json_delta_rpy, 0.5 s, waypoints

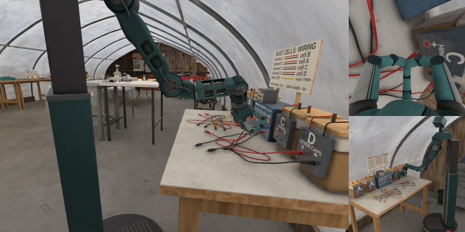R 573 -279 69, 47 -45 -76, -16 -89 43, 1, tips 0 -10 137, 5 3 134, -9 5 137. Base. Camera -135 -694 327, 52 81 -25, 84 -54 2

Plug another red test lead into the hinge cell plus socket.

{"arm": {"position": {"x": 16.4, "y": -15.2, "z": -4.0}, "rotation": {"roll": -0.3, "pitch": -0.6, "yaw": -3.0}, "grip": 0.00, "thumb": {"thumb_x": 0.0, "thumb_y": 7.0, "thumb_z": -4.9}, "index": {"index_x": -4.0, "index_y": -2.0, "index_z": -2.9}, "middle": {"middle_x": 9.1, "middle_y": -5.0, "middle_z": -6.9}}}
